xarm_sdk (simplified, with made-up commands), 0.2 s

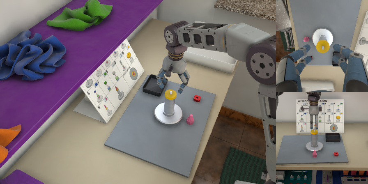R 687 -402 1051, -1 1 -100, 98 -20 -1, 61, tips 19 -39 147, 18 39 147, -18 39 147, -18 -39 147. Base. Camera 669 422 1821, 14 -69 -71, -98 -19 -1
arm.set_servo_cartesian([687.2, -402.4, 1051.4, -179.3, -0.4, 78.6])
arm.set_gripper_position(413)
arm.move_thumb(18.9, -38.7, 147.0)
arm.move_index(18.4, 38.6, 146.7)
arm.move_middle(-18.4, 39.0, 146.7)
arm.move_ring(-18.4, -39.1, 146.9)
base.move(0.0, 0.0, 0.0)

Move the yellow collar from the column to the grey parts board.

arm.set_servo_cartesian([689.1, -403.4, 1036.4, -179.8, -0.2, 76.1])
arm.set_gripper_position(416)
arm.move_thumb(18.9, -38.9, 147.0)
arm.move_index(18.4, 38.9, 146.7)
arm.move_middle(-18.4, 38.3, 145.9)
arm.move_ring(-18.4, -39.0, 147.0)
base.move(0.1, 0.1, 0.0)
